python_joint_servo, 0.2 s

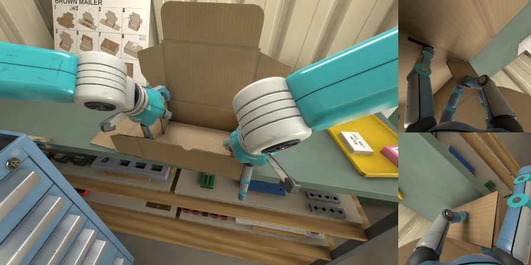R joints 72 18 -104 92 36 -72 27, 446 -56 43, 53 -7 -84, 11 99 -1, 19, tips 0 1 119, 99 0 106, 0 34 127, -100 0 105. L joints 46 41 -74 98 15 -57 -15, 520 166 63, 65 -12 -75, 18 98 0, 0, tips 0 5 121, 74 0 122, 0 -5 123, -48 0 123. Torso joints 600. Base. Head 9 42. Camera 157 12 351, 73 11 -67, 15 -99 0
right.servo_j([1.260, 0.314, -1.818, 1.614, 0.623, -1.258, 0.474])
right.gripper.move(0.019)
right.move_thumb(0.000, 0.001, 0.119)
right.move_index(0.099, 0.000, 0.106)
right.move_middle(0.000, 0.034, 0.127)
right.move_ring(-0.100, 0.000, 0.105)
left.servo_j([0.807, 0.717, -1.298, 1.712, 0.268, -0.996, -0.258])
left.gripper.move(0.000)
left.move_thumb(0.000, 0.005, 0.121)
left.move_index(0.074, 0.000, 0.122)
left.move_middle(0.000, -0.005, 0.123)
left.move_ring(-0.048, 0.000, 0.123)
torso.move(0.600)
base.move(0.000, 0.000, 0.000)
head.move(0.152, 0.739)

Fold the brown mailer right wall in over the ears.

right.servo_j([1.261, 0.302, -1.814, 1.598, 0.627, -1.252, 0.467])
right.gripper.move(0.003)
right.move_thumb(0.000, 0.005, 0.116)
right.move_index(0.094, 0.000, 0.111)
right.move_middle(0.000, 0.001, 0.113)
right.move_ring(-0.094, 0.000, 0.110)
left.servo_j([0.784, 0.706, -1.301, 1.695, 0.214, -0.978, -0.236])
left.gripper.move(0.001)
left.move_thumb(0.000, -0.017, 0.104)
left.move_index(0.077, 0.000, 0.122)
left.move_middle(0.000, 0.028, 0.093)
left.move_ring(-0.049, 0.000, 0.123)
